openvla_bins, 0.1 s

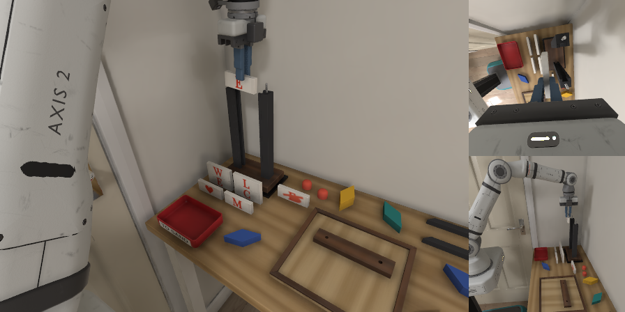R 21 -196 624, 2 81 58, 67 -45 60, 11. Base. Camera 526, -8 -84 -54

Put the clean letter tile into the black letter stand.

133 125 135 128 126 127 1 128 128 128
